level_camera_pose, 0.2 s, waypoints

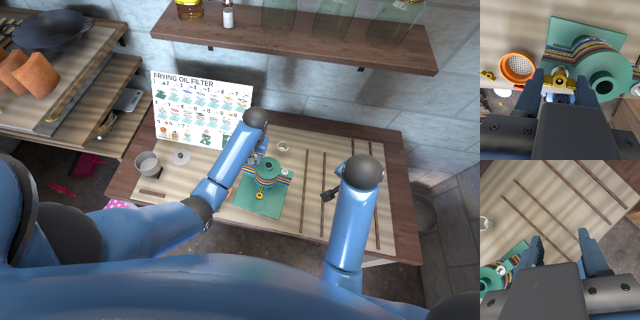R 337 623 283, 36 88 31, 65 0 -76, 50. L 45 738 429, 0 100 0, 95 0 -31, 45. Base. Camera 1734, 0 87 49, 100 0 0
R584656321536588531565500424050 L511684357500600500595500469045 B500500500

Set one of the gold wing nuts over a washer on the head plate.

L511685358500600500572500430035
